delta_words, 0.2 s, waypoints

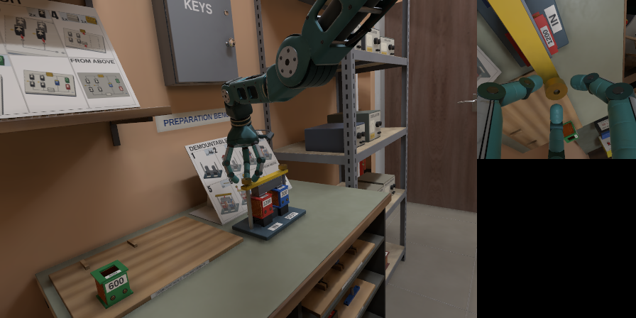R -1 205 745, -3 96 -27, -12 -27 -96, 42, tips 0 -29 153, 25 15 152, -26 15 152. Base. Camera 1203, -2 20 98, 99 11 0

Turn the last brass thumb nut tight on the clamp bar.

R right 1 tipaway 1 ccw 24 open 1t500501500i500500500m500500500 B500500500
